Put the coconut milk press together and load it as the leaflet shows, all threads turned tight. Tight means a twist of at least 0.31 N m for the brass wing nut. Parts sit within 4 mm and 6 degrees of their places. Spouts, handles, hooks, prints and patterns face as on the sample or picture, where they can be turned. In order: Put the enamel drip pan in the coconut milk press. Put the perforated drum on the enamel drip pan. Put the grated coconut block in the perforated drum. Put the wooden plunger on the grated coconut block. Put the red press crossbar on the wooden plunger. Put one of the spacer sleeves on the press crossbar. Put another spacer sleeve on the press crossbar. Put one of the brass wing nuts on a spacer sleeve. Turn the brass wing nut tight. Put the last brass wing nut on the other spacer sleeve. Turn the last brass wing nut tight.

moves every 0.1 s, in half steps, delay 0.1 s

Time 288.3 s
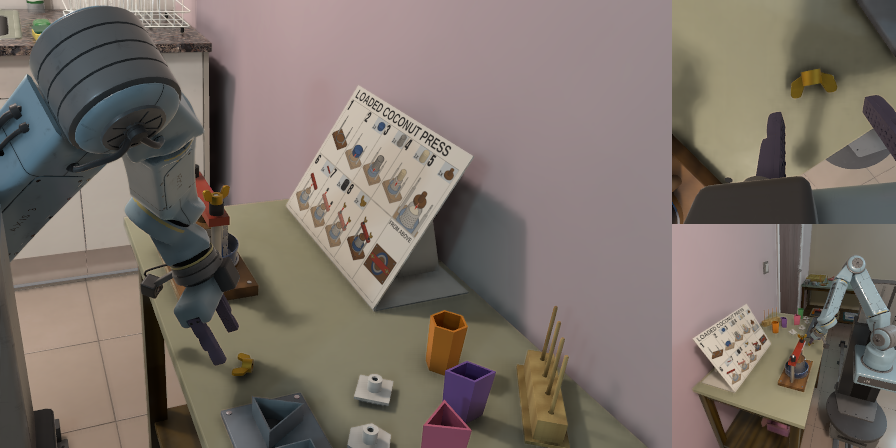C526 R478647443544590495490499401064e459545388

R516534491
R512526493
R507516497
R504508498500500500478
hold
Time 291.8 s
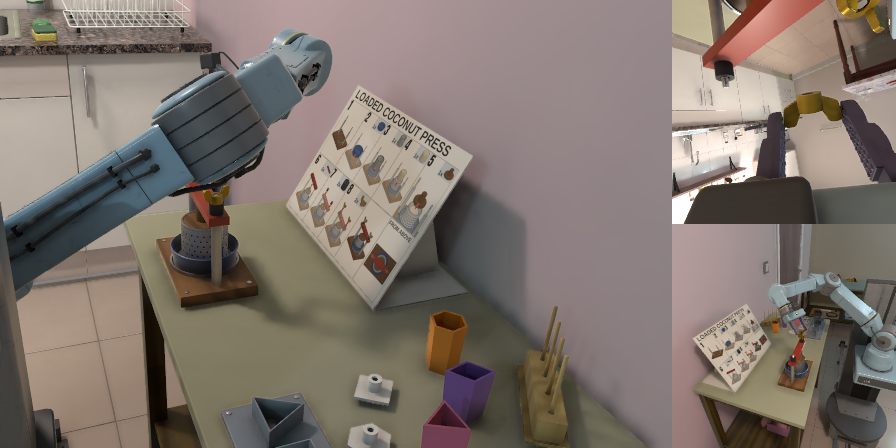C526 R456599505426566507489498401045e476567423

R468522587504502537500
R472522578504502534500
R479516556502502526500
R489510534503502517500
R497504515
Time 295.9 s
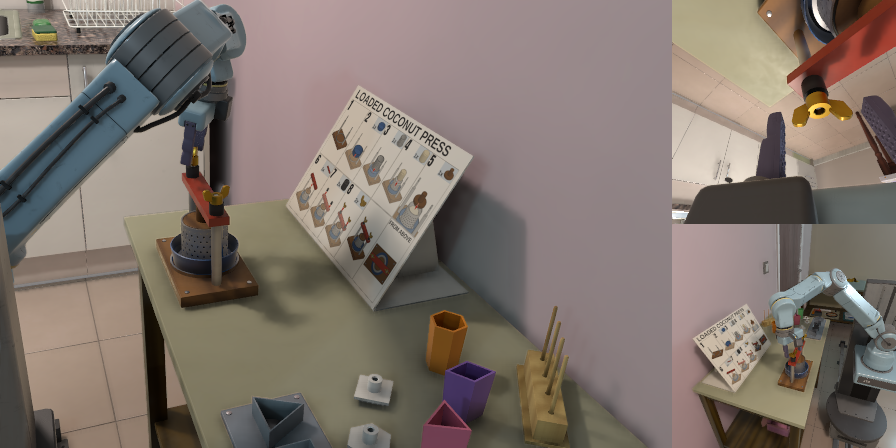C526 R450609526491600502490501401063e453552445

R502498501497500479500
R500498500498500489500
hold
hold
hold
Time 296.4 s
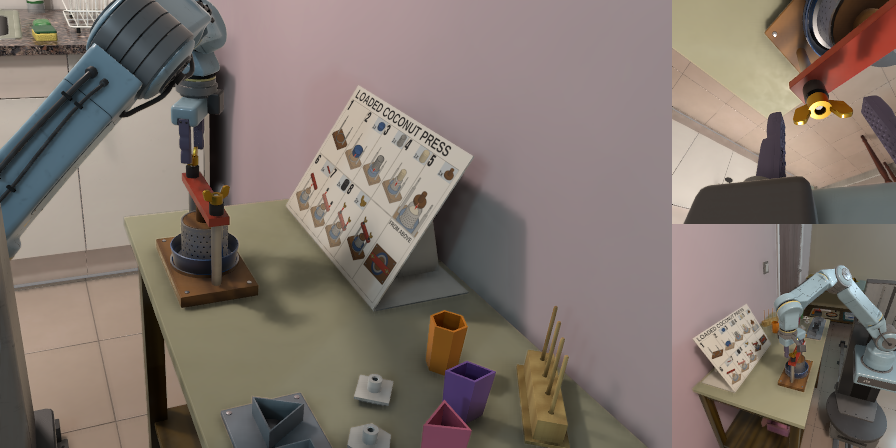C526 R450609526501600500490500401063e450549446

R518502495502500501503
R535500487
R535498470
R521498454500498500500
R501498448500494500500
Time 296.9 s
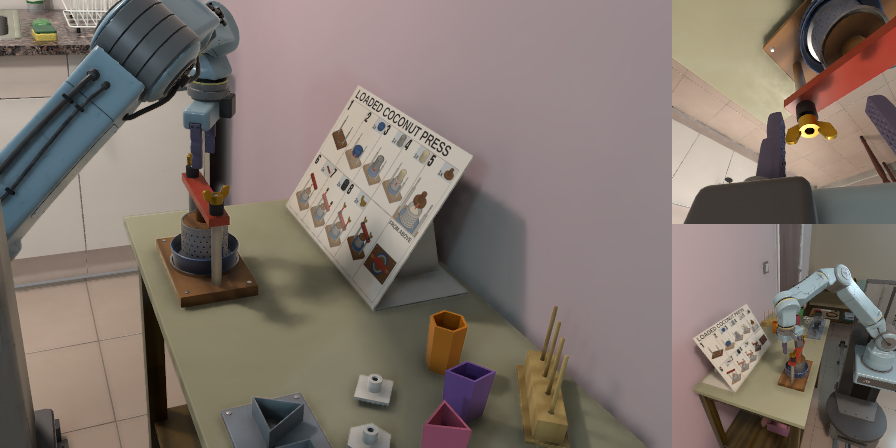C526 R456609522501600501490501401066e452549442

R484500453500490500500
R467498466500486500500
R460498480500486500500
R458500498500488500500
R458500515499488502500
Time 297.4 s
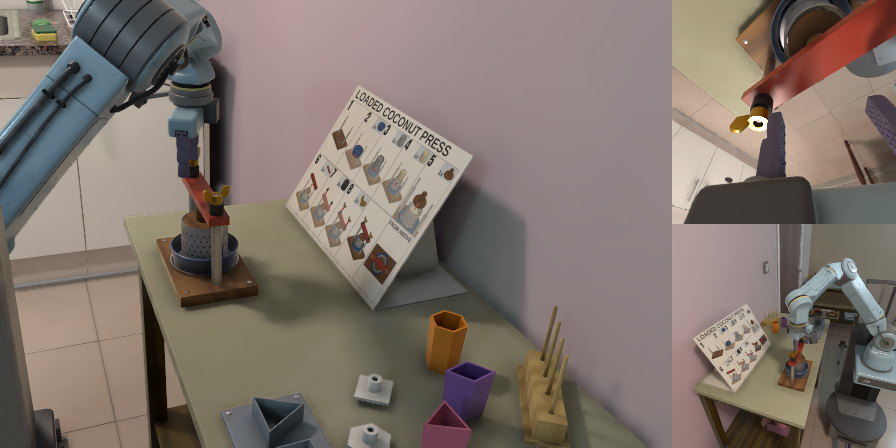C526 R450609512501600501500501400066e451543432

R472500531499488502500
R490502539500488500500
R513502538500486500500
R531502533500486500500
R543502512500488500500
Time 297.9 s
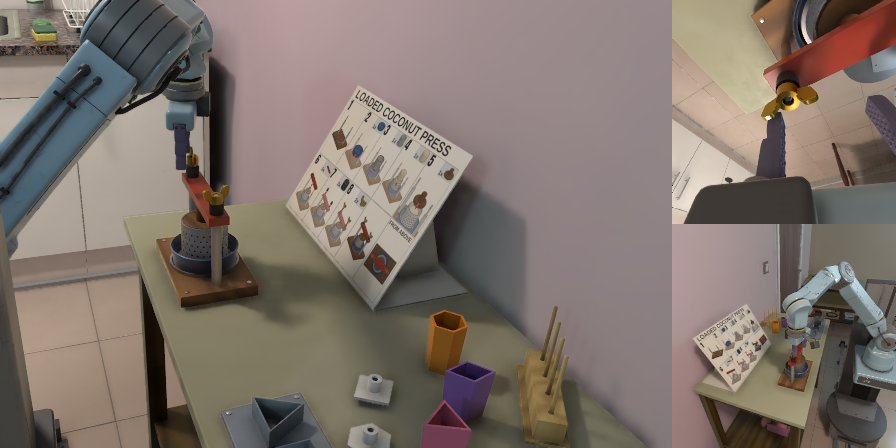C526 R447609521500600500513500401066e450546440

R545502494501488498500
R536500476500488500500
R519500465500488500500
R498498460500488500500
R477498463500488500500
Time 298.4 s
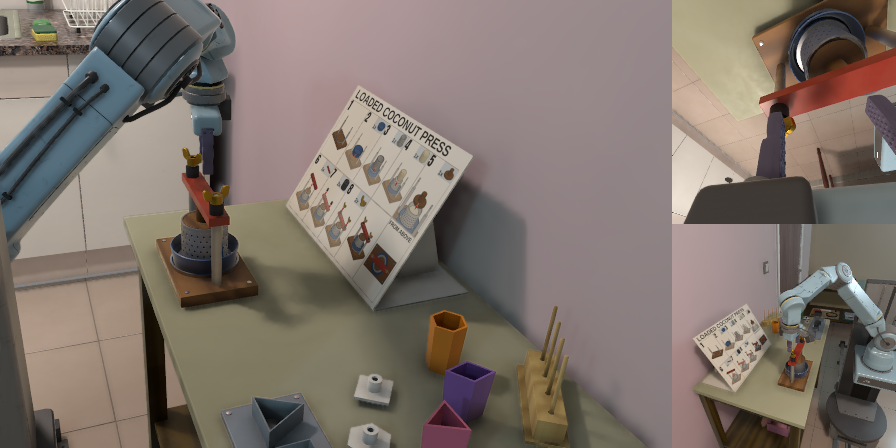C526 R455610516500600501525501403066e454548437

R463500480500486500500
R456500497500486500500
R462500518500488500500
R473500533500488500500
R496502541500488500500
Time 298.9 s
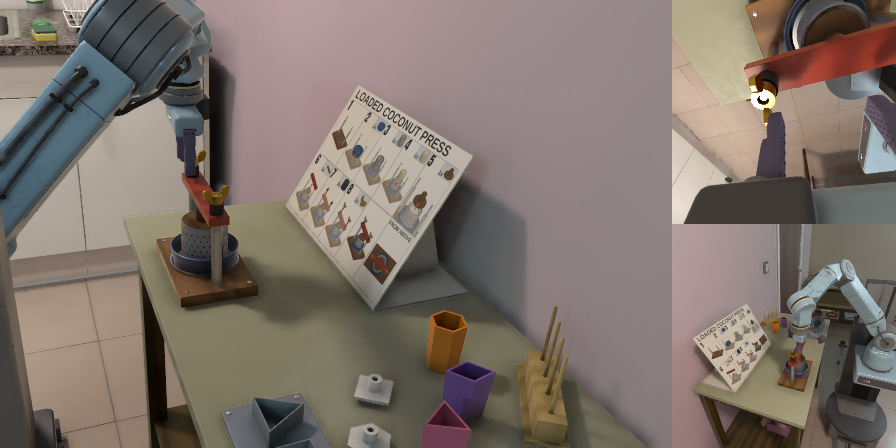C526 R445609516500600501537501407066e452545436

R515502542500486500500
R534502528500488500500
R545502511500488500500
R544502491500488500500
R532500474500488500500
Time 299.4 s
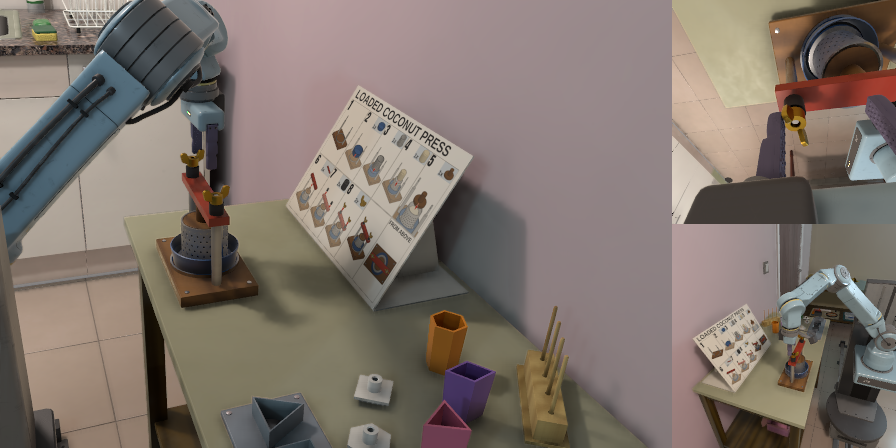C526 R453610521500600500549500413066e454550440

R512498460501486498500
R495498458500488500500
R475498466500488500500
R462500482500486500500
R456500501500486500500
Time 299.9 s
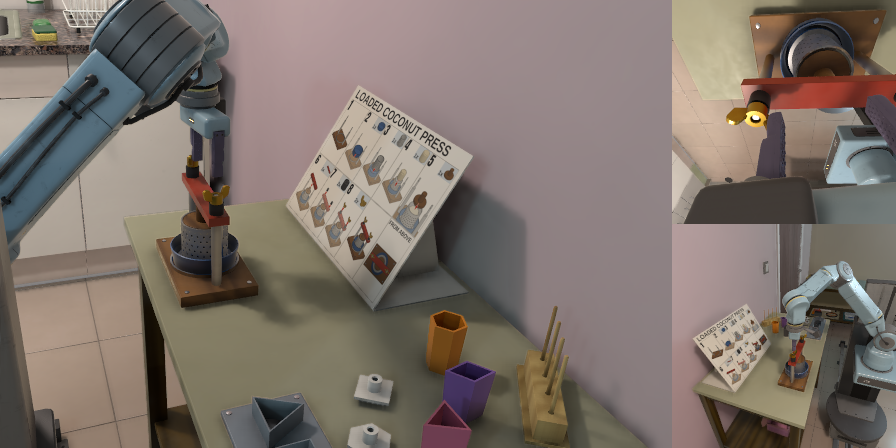C526 R452610513501600501558500418066e455547433

R465500520500488500500
R481502535500488500500
R497502544500488500500
R519502539500488500500
R536502529500486500500
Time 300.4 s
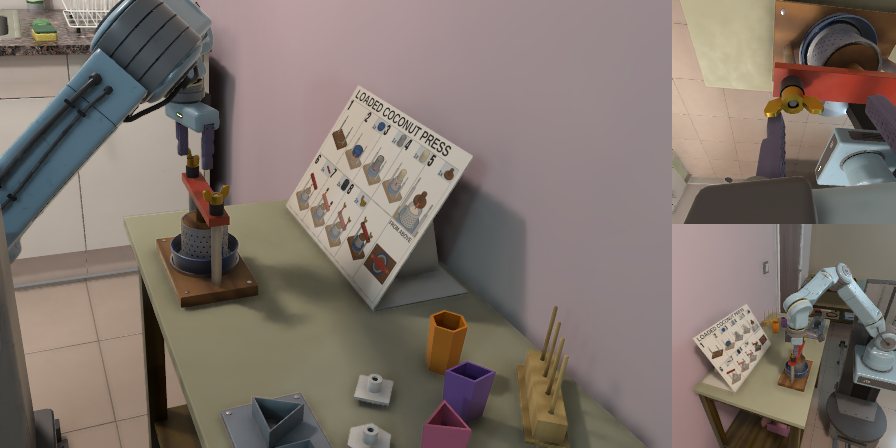C526 R447610521501600501568500427066e454549440

R545502509500486500500
R541502489500488500500
R528500469500488500500
R511500459500488500500
R489498459501488498500
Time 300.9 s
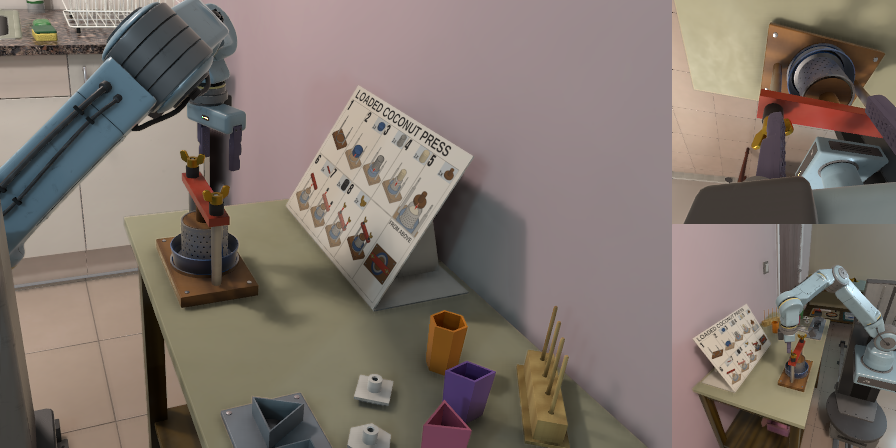C526 R455610517500600500577500436066e457550436

R472498467500488500500
R461498486500486500500
R459500504500486500500
R469500525500488500500
R483502537500488500500
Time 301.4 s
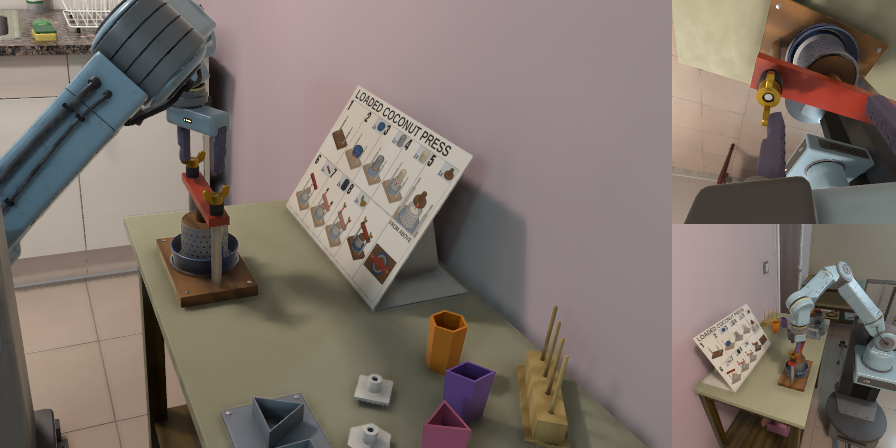C526 R447610514501600501583500445066e455547433

R496502538
R504502527499500502464
R506502516500516500500
R506504509500530500500
R504504505500536500500
